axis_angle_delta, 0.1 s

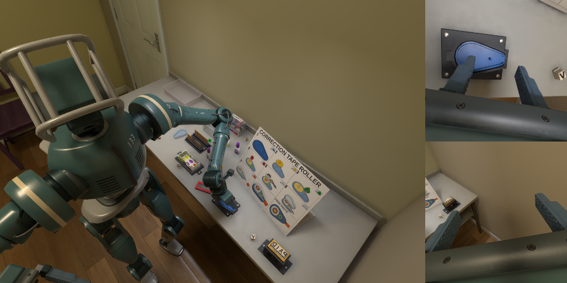R 398 -308 553, 83 38 -40, 49 -85 22, 110. L 379 264 71, 26 25 -93, 92 -35 16, 60. Base. Camera 617 -203 1020, -39 56 -73, 82 57 0

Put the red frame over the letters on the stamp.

right position: 0.0 0.0 0.0
left position: -2.3 0.7 -0.4; rotation: 0.21 0.16 -0.96 9.3
base: 0.0 0.0 0.0
